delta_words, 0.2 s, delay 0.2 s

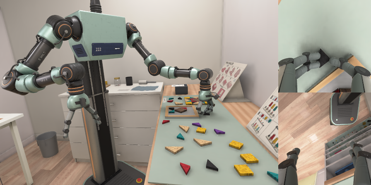R -263 279 614, 0 100 0, 66 0 75, 126, tips 0 -75 146, 12 74 147, -12 74 147. L 363 376 882, 0 100 0, -87 0 -49, 20, tips 0 19 130, 12 -18 130, -12 -18 130. Base. Camera 390, -2 24 97, 100 8 0

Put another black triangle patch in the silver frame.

R right 0i500500500m500500500 L left 2 up 13 away 1 ccw 1 close 15t500495497i500504498m500504498 B500500500
